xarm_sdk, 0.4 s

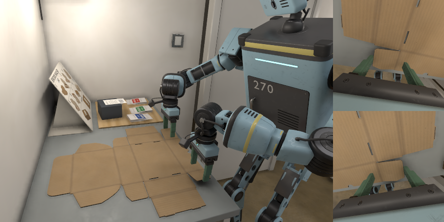R 421 -276 834, 0 4 -100, -21 -98 -4, 82. L 484 21 836, -1 -5 -100, -21 -98 6, 82. Base. Camera 930 473 1301, -51 -78 -38, -85 53 5
right.set_servo_cartesian([421.2, -275.5, 834.3, -177.8, 0.2, -11.9])
right.set_gripper_position(630)
left.set_servo_cartesian([483.7, 21.0, 836.0, 176.8, 0.1, -12.1])
left.set_gripper_position(630)
base.move(0.0, 0.0, 0.0)

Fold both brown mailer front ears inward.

right.set_servo_cartesian([416.3, -295.2, 846.9, -163.0, 0.6, -11.6])
right.set_gripper_position(310)
left.set_servo_cartesian([487.3, 41.1, 848.7, 162.3, 0.0, -12.5])
left.set_gripper_position(318)
base.move(-0.2, 0.1, 0.0)
